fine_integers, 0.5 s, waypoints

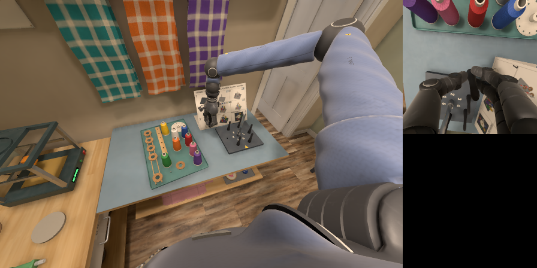R 743 -294 159, 0 0 -100, 99 11 0, 5, tips 0 -15 175, 15 12 176, -15 14 178. Base. Camera 133 -32 764, 65 -21 -73, -31 -95 0
74254,-29400,15887,20948,23392,57,538,0,-1496,17517,1517,1153,17642,-1517,1432,17782,0,0,0

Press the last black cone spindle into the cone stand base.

69376,-40476,12425,21419,22970,-88,0,0,-536,17093,1517,852,17543,-1517,236,17281,5,3,5
